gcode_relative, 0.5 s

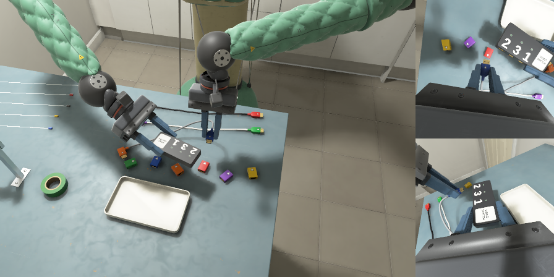R 912 2 95, 30 82 -48, 94 -35 -1, 49. L 864 109 96, 34 -2 -94, -5 -100 0, 19. Camera 1369 193 724, -61 -11 -79, -16 99 -1

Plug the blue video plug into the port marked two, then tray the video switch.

T1 G91 G1 X-0.7 Y2.3 Z0.3 A0.0 B0.0 C0.3 S39.5
T2 G91 G1 X9.3 Y-10.1 Z1.6 A0.1 B0.1 C-14.9 S0.0
